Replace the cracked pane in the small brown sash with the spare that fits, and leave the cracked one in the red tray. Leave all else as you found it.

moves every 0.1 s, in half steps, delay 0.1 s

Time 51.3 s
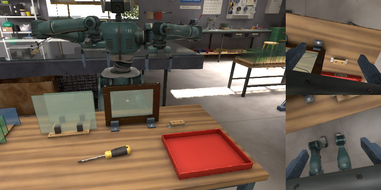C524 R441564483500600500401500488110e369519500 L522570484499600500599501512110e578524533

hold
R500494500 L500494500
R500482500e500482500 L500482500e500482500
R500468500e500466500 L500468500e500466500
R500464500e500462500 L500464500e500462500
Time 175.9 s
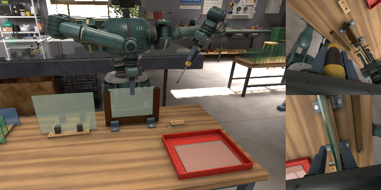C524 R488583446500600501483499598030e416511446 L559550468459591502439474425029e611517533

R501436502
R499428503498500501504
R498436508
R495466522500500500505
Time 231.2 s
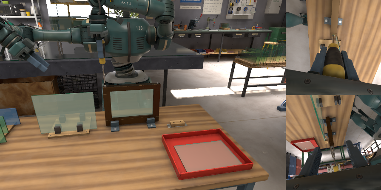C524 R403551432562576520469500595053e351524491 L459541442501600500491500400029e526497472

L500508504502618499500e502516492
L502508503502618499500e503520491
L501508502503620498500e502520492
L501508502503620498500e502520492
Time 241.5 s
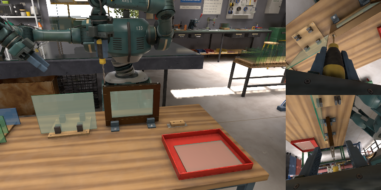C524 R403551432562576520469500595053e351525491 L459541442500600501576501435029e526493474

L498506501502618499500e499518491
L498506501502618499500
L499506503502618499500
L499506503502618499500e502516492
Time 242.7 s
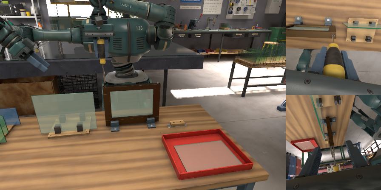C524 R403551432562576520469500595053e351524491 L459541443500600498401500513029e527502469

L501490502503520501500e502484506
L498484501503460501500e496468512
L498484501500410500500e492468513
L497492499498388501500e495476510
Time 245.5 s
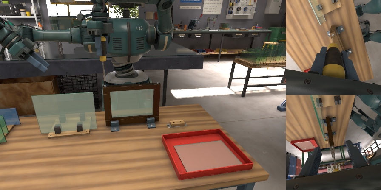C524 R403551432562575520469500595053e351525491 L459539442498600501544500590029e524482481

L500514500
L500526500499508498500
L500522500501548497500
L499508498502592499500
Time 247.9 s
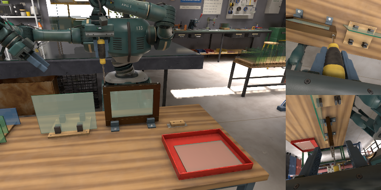C524 R403551432562576520469500595053e351525491 L459541443500600498400500502029e527503469

L500512500503560498500
L500512500503554498500
L500512500502534499500
hold
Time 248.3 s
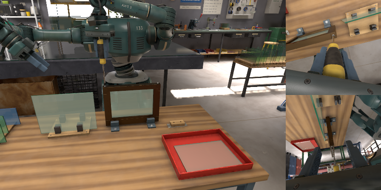C524 R403551432562576520469500595053e351524491 L459541443500600498408501540029e527504469

L500512500503506501500
hold
hold
L500508500502498499500
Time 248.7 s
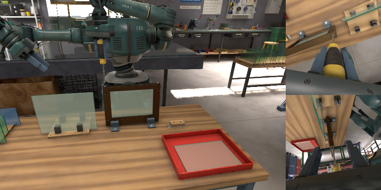C524 R403551432562576520469500595053e351524491 L459541442499600498409500542029e527504469

L500504500502494499500e503490505
L500496500e503482508
L501488502e501478509
L501478502501496502500
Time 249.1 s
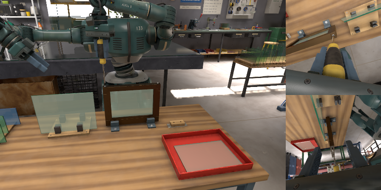C524 R403551432562575520469500595053e351524491 L459541442500600498408500540029e527502469

L500474500502490503500
L505484497504470507500
L508498495507450510500
L511506491509434513500e533506495
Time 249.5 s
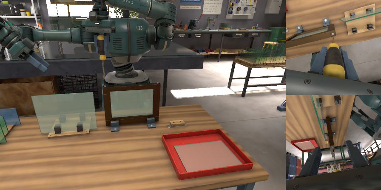C524 R403551432562575520469500595053e351524491 L460537442495600501402495520029e529500470

L512510490511426517500e540506496
L512510490513422516500e544508498
R502500499 L511510488513422516500e544510498
R512498497 L511510488511422517500e546516497
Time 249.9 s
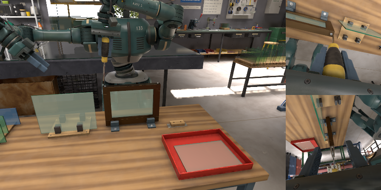C524 R403551432562575520469500595053e351524491 L462539440482598504408485464029e538502469

R527498497 L513512487511420517500
R551496493 L515510486511420517500
R572492489 L514508484513422516500
R588490486 L515510486515422516500e542502506
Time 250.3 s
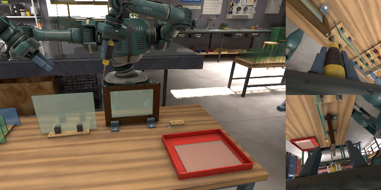C524 R410551430562576520469500595053e352524489 L465541437471596499439481423029e545504469

R592490483 L515510486516422518500e541498509
R595490484 L515510486521422517500e537498509
R596490486 L515510486525424517500
R597490485 L513510487529426519500
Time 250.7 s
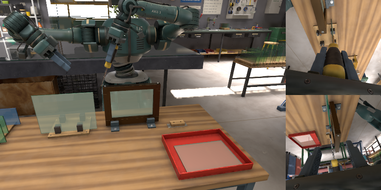C524 R430548427562576521469499595053e357521480 L468544434462592493493490401029e554504471

R596490486e541480452 L514510489531428523500
R595490484 L514508489534432523500
R595490484 L512508490537434524500
R590492485 L512510490540434524500e533512510
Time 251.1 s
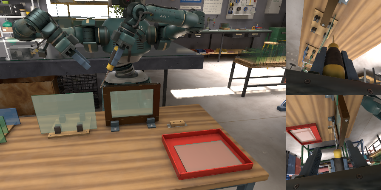C524 R453546423562576521469499595053e369517466 L471546432450586493547520414029e563508472

R580490487 L513508487541434526500
R559492492 L513506487541432526500
R537496495 L513508487540434524500
R517498496 L513508487540434524500e535504518
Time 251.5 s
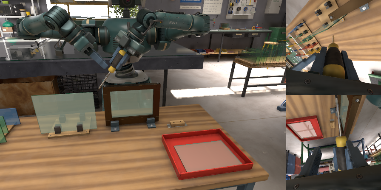C524 R466545421562576521469500595053e378515459 L474548429439578490573552456029e570511475

L515508486538434525500e530498516
R500500500 L515506486537436524500e528494518
L513508487533442522500e523492516
L510506489525458517500
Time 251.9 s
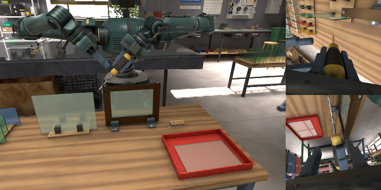C524 R467545421562576520469500595053e378515459 L476550426432571481571570508029e575510478

L507504493517474511500
L503500498508488505500
hold
L500498500500498500500
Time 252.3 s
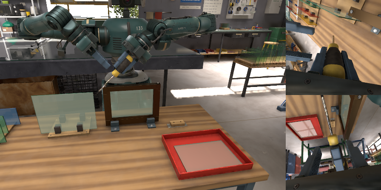C524 R467545421562576520469500595053e378515459 L477550425432569478566572521029e577509479

L500500500
hold
R501502502
R508510502
R518520505
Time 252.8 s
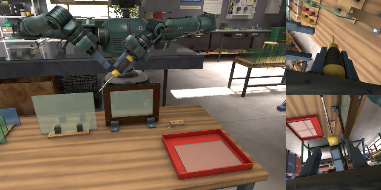C524 R467545421562575520469500595053e378515459 L477550425432570478566572522029e577509479

R530534509e511506491
R536544512e512508490
R531540511e512510490
R523528509e507506496
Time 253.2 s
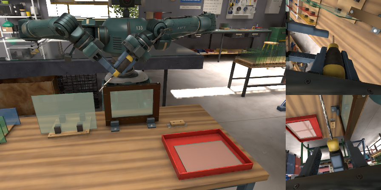C524 R473552423562576520469500595053e381517457 L477550425432570478566572522029e577509479

R512512504
hold
R500500500
R500500500502500499460
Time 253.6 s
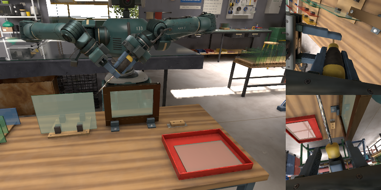C524 R475555424562576520469500595053e381517456 L477550425432570478566572522029e577509479

R500500500502500499460
R500500500500500500460
R500500500500500500460
hold
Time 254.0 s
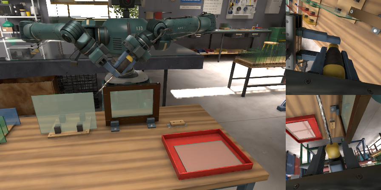C524 R476555424563575521469499595031e381517456 L477550425432570478566572522029e577509479

hold
hold
hold
L500500500500500500527
hold
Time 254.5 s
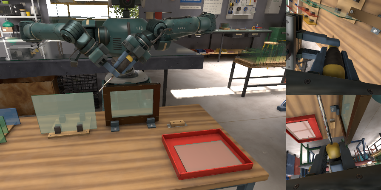C524 R476555424563575521469499595026e381517456 L477550425432570478566572522029e577509479

hold
hold
hold
hold
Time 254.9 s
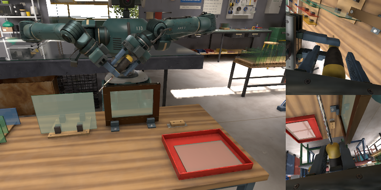C524 R476555424563575521469499595026e381517456 L477550425432570478566572522056e577509479

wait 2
L506496501
L512488504
L527474509
L540458514
L552446518
